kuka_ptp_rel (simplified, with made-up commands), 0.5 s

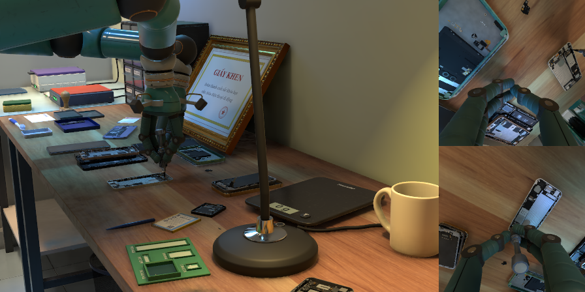R joints 123 54 -100 102 99 -69 -50, 506 -102 63, 1 0 -100, -51 86 0, 3, tips 0 -9 145, 12 9 146, -12 13 145. L joints 106 34 -73 59 -79 91 -91, 563 42 38, -28 -12 -95, -70 -65 29, 0, tips 0 6 145, 12 -4 146, -12 -3 146. Torso joints 380. Base. Camera 71 -1256 391, 43 87 -25, 90 -45 -2

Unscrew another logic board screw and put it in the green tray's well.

R: PTP_REL {A1 -0.40, A2 -0.04, A3 0.54, A4 -0.33, A5 -0.07, A6 -0.61, A7 -25.99}
R: GRIP(0.0)
